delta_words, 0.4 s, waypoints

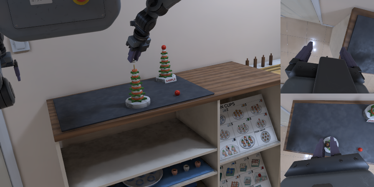R -60 277 1263, -35 82 46, 80 0 60, 21. L -631 303 1187, -11 96 27, 93 0 37, 94. Base. Camera 513, -3 34 94, 100 10 0

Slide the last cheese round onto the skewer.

R left 1 down 5 tipaway 0 close 4 L right 0 B500500500
